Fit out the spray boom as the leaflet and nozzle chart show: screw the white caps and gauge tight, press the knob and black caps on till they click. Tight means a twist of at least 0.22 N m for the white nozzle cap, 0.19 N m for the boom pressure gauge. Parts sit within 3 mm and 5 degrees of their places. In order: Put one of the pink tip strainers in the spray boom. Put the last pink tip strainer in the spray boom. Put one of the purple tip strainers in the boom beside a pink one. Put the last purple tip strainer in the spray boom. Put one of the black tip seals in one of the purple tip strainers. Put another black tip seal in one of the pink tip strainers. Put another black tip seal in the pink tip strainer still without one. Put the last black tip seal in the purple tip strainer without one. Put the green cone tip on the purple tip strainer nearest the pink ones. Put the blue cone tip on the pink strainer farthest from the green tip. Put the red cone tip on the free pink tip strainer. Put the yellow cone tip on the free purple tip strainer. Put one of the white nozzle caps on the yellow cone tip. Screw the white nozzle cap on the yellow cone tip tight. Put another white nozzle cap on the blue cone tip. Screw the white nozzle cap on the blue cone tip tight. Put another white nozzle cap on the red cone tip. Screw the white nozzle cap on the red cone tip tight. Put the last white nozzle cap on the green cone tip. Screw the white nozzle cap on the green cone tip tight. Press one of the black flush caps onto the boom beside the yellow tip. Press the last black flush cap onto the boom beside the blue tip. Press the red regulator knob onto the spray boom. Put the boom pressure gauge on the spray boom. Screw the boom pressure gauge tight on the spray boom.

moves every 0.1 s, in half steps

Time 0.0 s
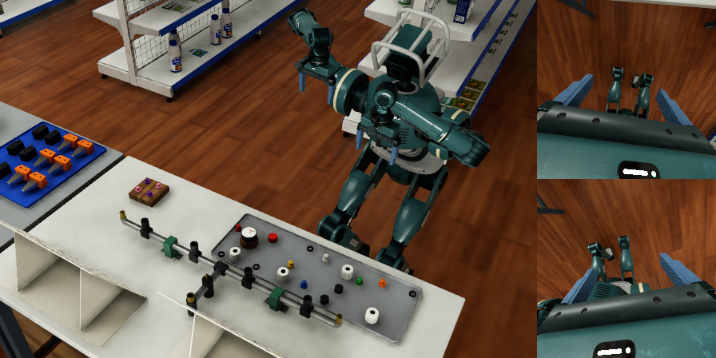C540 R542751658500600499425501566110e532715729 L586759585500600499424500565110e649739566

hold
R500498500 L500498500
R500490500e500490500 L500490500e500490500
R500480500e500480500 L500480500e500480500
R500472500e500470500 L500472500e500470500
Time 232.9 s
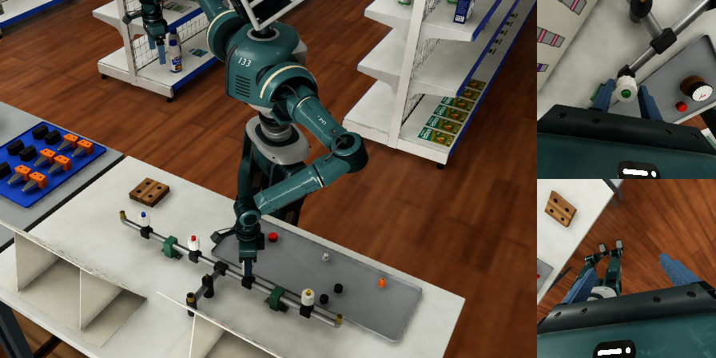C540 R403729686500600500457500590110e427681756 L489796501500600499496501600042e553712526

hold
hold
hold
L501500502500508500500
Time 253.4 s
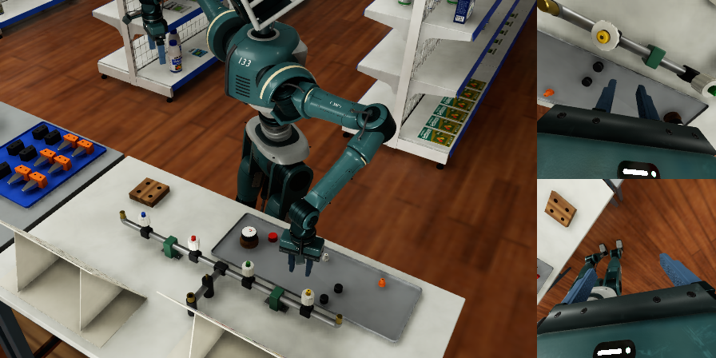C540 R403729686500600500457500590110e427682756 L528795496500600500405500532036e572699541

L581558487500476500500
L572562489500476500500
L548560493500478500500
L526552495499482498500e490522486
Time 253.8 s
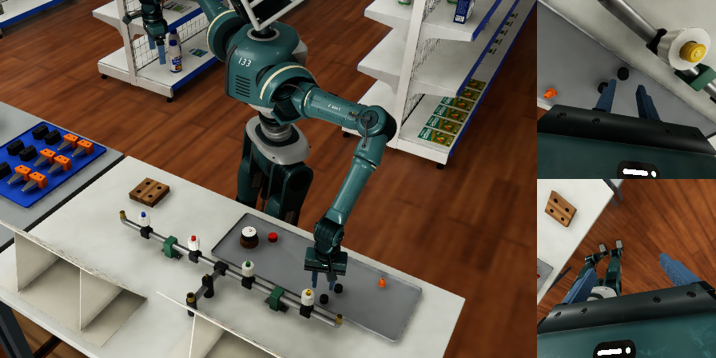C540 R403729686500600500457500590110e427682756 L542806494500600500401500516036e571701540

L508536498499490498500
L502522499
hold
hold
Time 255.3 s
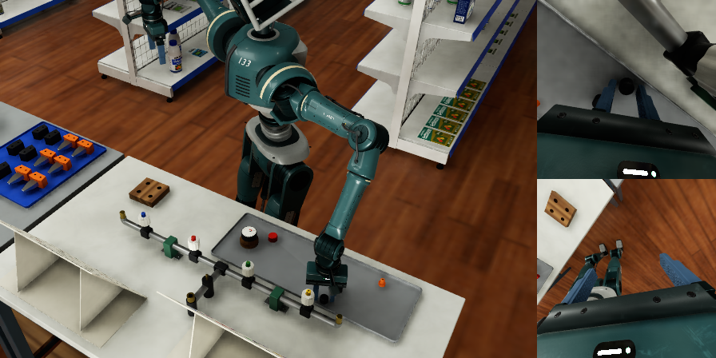C540 R403729686500600500457500590110e427682756 L544820494500600500401500510036e566706535

hold
hold
hold
L500500500500500500477
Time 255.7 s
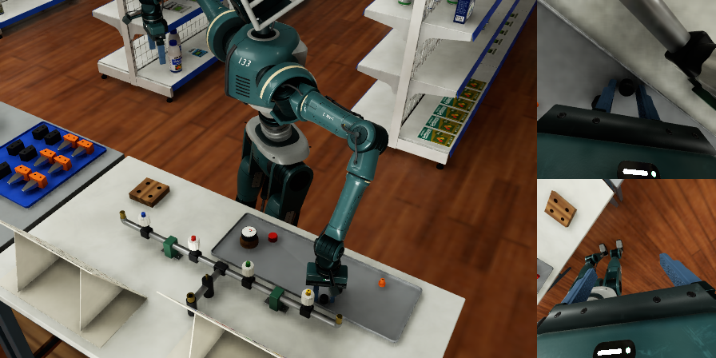C540 R403729686500600500457500590110e427682756 L544820494500600500401500510034e566707534

hold
hold
hold
hold
hold
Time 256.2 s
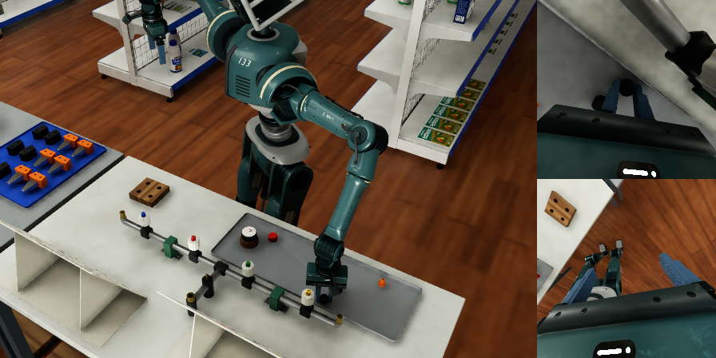C540 R403729686500600500457500590110e427682756 L544820494500600500401500510024e566707534

L500490500
L500476500
L502460499
L500446500501498502500
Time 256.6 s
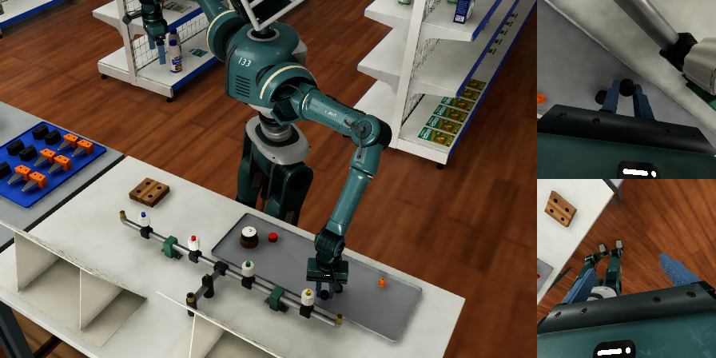C540 R403729686500600500457500590110e427682756 L544814493500600500401500510024e568704537

L501442496500488500500
L503442489500478500500
L506448476500470500500
L509456463500466500500
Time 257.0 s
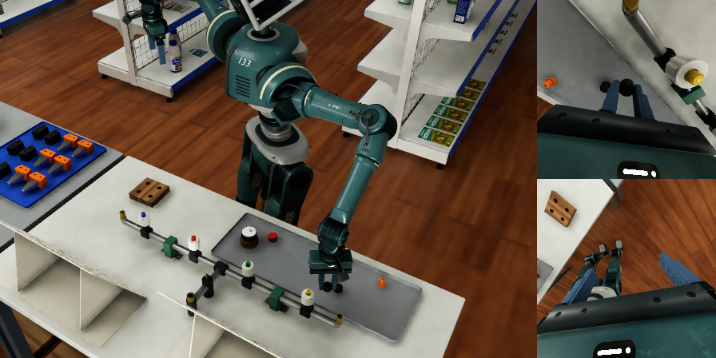C540 R403729686500600500457500590110e427682756 L545802490500600500400500493024e572700541

L512464453500464500500e499510496
L513472449500464500500
L515478446500464500500
L516482442498464501500
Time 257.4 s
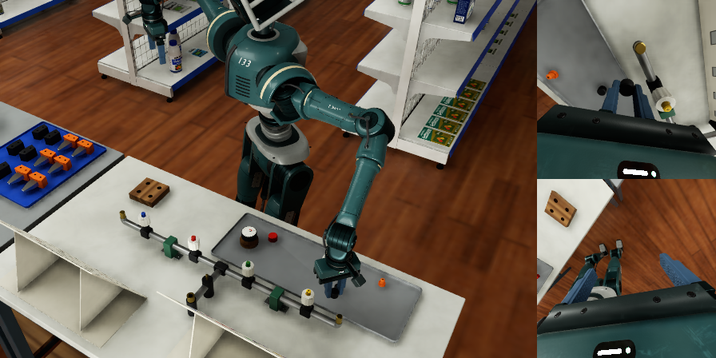C540 R403729686500600500457500590110e427682756 L548796479500600500406500466024e570702539

L516486442498464501500
L514490443500466500500
L514496444500466500500
L514502451500466500500
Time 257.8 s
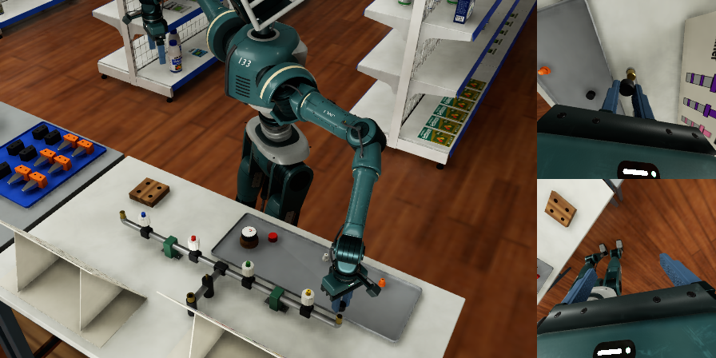C540 R403729686500600500457500590110e427682756 L551794467500600500418500443024e565706534

L510508466498472499500
L505508480498480499500
L502504493500490500500
L501502498500496500500
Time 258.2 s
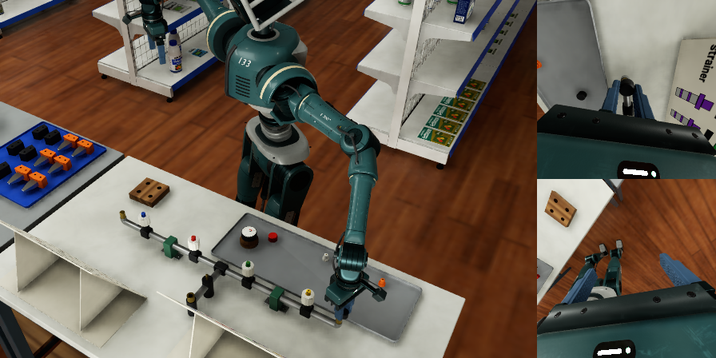C540 R403729686500600500457500590110e427682756 L552795463500600500426500433024e561709531

hold
hold
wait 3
L496506507
L491512513
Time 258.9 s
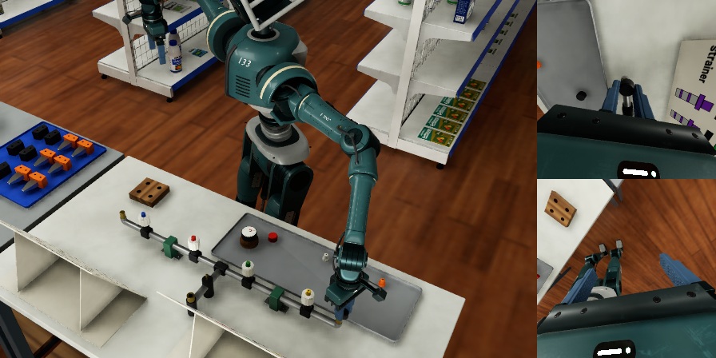C540 R403729686500600500457500590110e427682756 L552796464500600499426500433024e561709531

L489518513
L490520511
L493522506
L499522502
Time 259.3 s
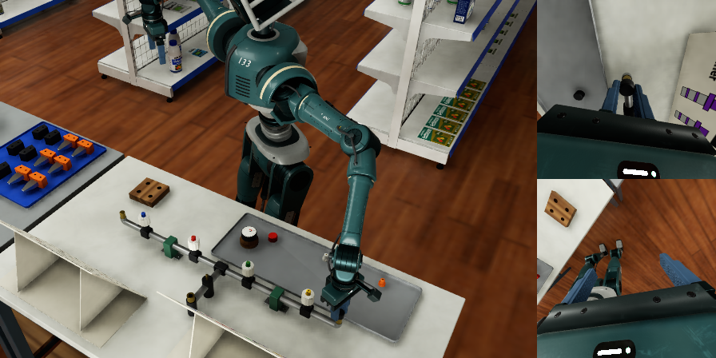C540 R403729686500600500457500590110e427682756 L550800466500600499426500433024e561709531

L500520500
L500520500
L501520502
L501522502
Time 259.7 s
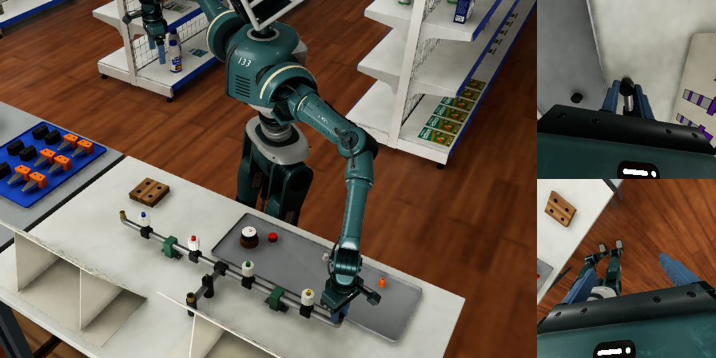C540 R403729686500600500457500590110e427682756 L550803466500600499426499433024e559710529

hold
hold
L501514502
L501504502
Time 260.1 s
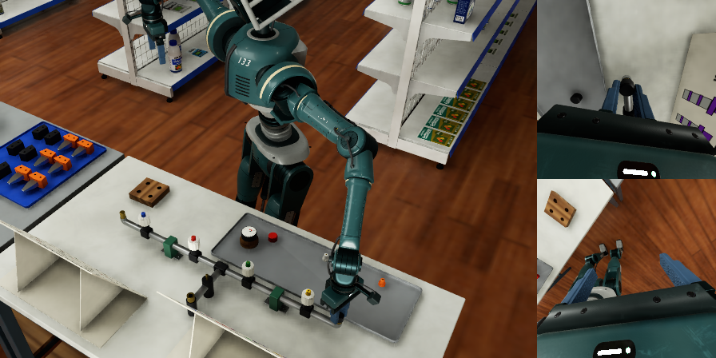C540 R403729686500600500457500590110e427682756 L550803466500600499426499433024e559710530

L501502502
hold
hold
hold
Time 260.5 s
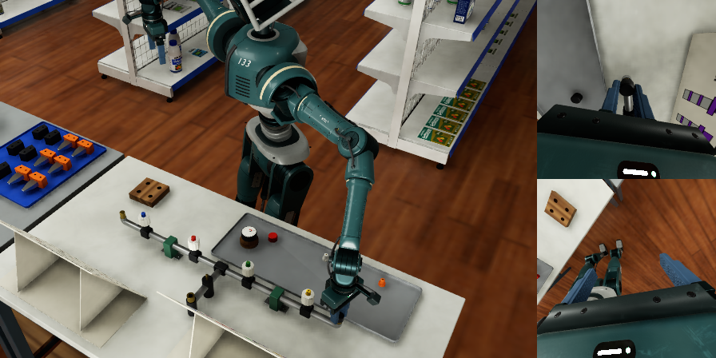C540 R403729686500600500457500590110e427682756 L550803466500600499426499433024e559710530

L501502502500500500514
L501502502500500500512
hold
hold
L500498500
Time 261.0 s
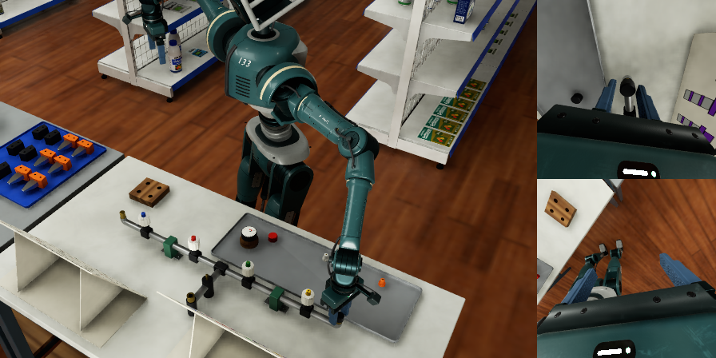C540 R403729686500600500457500590110e427682756 L550803466500600499426499433036e560710530

L500486500
L498472501
L500458508
L504454522e533478524
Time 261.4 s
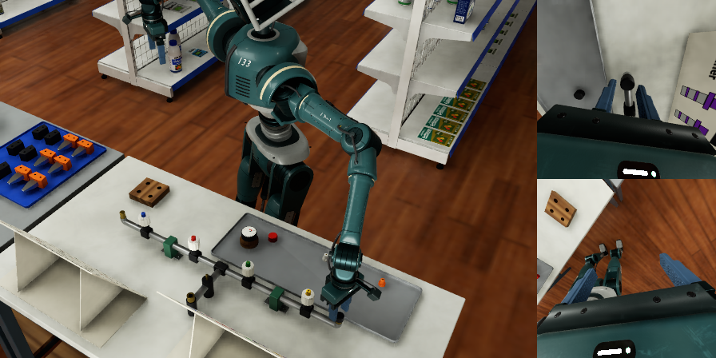C540 R403729686500600500457500590110e427682756 L550798467500600499426499433036e562707532

L508470547e545474536
L508496570
L510522586
L513540594502500501500
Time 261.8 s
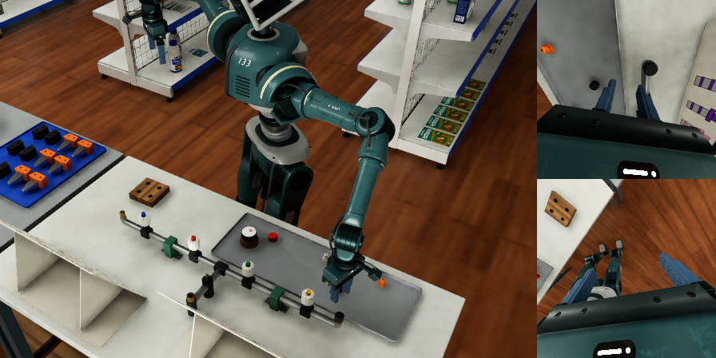C540 R403729686500600500457500590110e427682756 L551795478500600499426499433036e571700540

L514554593
L511560588
L509556572
L508546552
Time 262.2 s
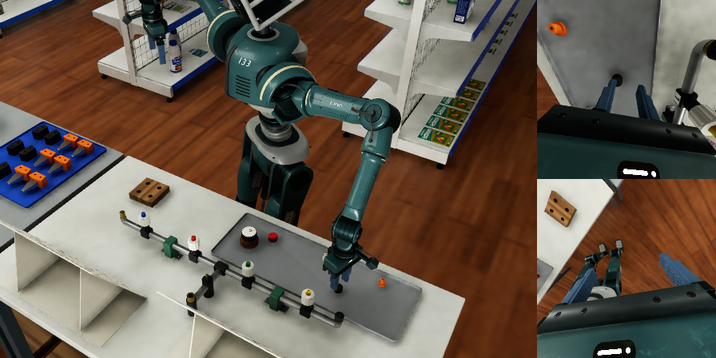C540 R403729686500600500457500590110e427682756 L554807497500600500426500433036e574697544

L504534532e499506498
L503522518e499510496
Le499506498
L500502500
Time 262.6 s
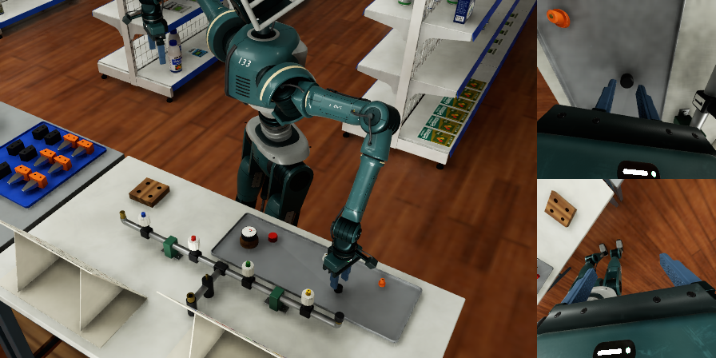C540 R403729686500600500457500590110e427682756 L555813503500600500426500433036e574698544

hold
hold
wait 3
L499508498e490500486
L499516498e490504484
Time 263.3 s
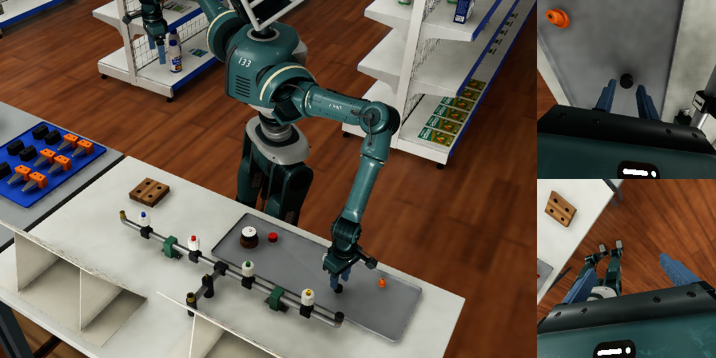C540 R403729686500600500457500590110e427681756 L555814503500600500426500433036e573698543

L500526500
L500532500
L502526499
L500516500
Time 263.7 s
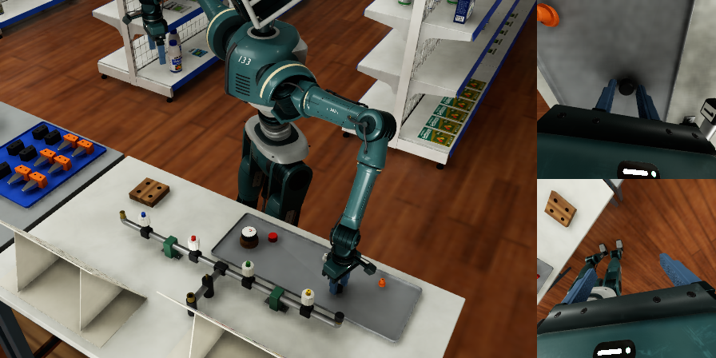C540 R403729686500600500457500590110e427681757 L555819503500600500426500433036e571701539

L500508500
hold
hold
L500498500500500500477
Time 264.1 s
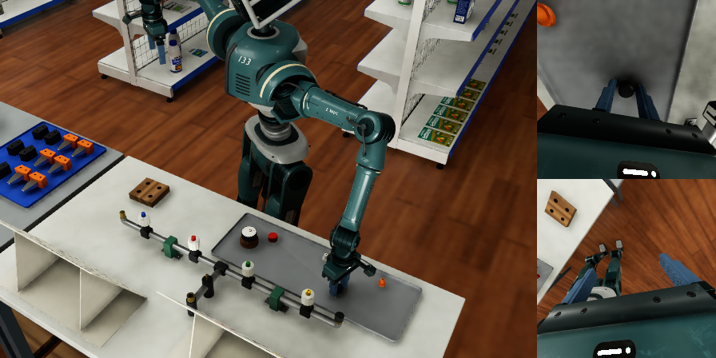C540 R403729686500600500457500590110e427681757 L555820503500600500426500433036e570702539

hold
L500500500
hold
hold
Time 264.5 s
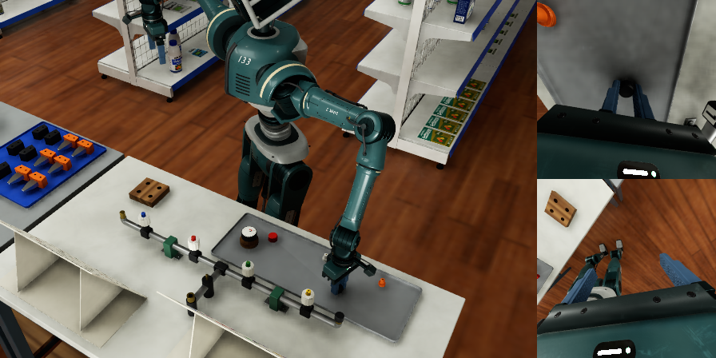C540 R403729686500600500457500590110e427681757 L555820503500600500426500433024e570702539

hold
L498488501
L493474504
L474460519
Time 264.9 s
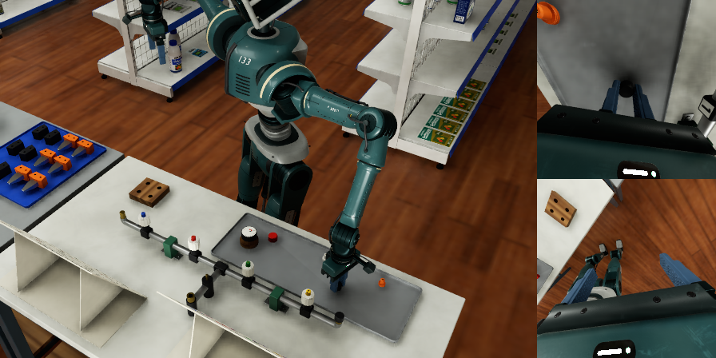C540 R403729686500600500457500590110e427681757 L553817503500600500426500433024e571700540

L451450534
L431448543e507462519
L418454549e501474510
L411460553e497486503
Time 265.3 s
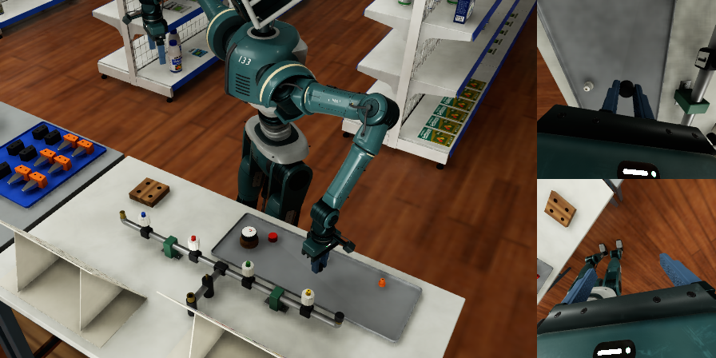C540 R403729686500600500457500590110e427681756 L538806513500600499426500433024e572692543

L409462553
L406464552
L404468552
L406470550
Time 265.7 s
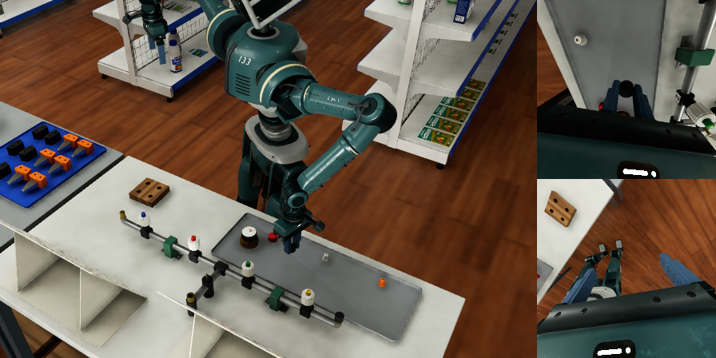C540 R403729686500600500457500590110e427681756 L518798524500600499426500433024e570692541

L403470547
L402472545
L400474545
L400474543
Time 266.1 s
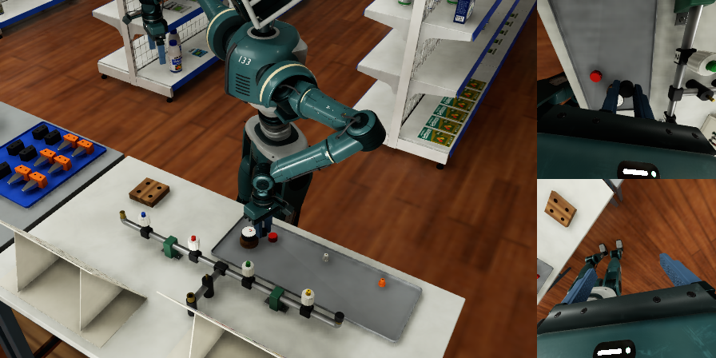C540 R403729686500600500457500590110e427681756 L497792533500600499426500433024e563700533

L399476541
L399478539
L396478538
L396480536502500499500
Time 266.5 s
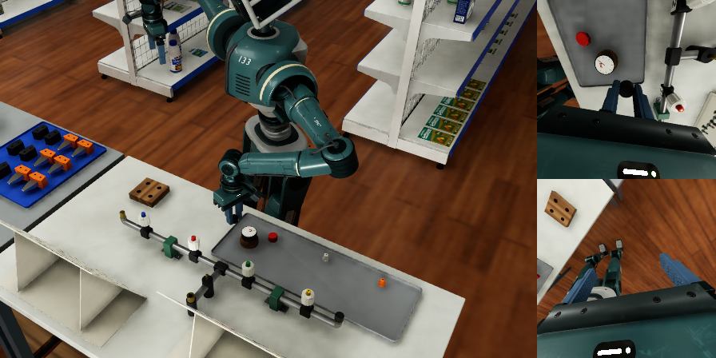C540 R403729686500600500457500590110e427681757 L474787541500600499426500433024e547714523

L395482534
L395484532e389548480
L394484530
L392486529
